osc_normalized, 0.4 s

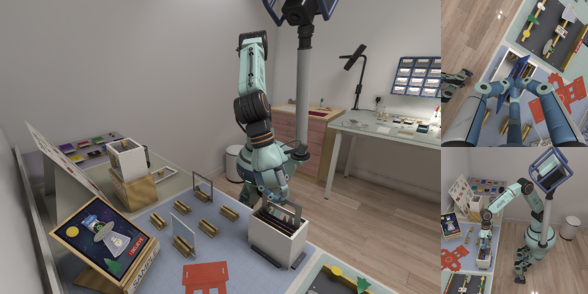R 350 446 172, -7 39 -92, 99 16 -1, 0, tips 0 -9 146, 6 4 145, -6 4 146. Base. Camera 758 742 534, -54 -74 -40, -80 60 -3

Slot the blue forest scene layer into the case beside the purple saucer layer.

[0.002, 0.006, -0.238, -0.014, -0.003, -0.001, 1.00, 0.000, 0.000, 0.000, 0.000, 0.000, 0.000, 0.000, 0.000, 0.000, 0.000, 0.000, 0.000]
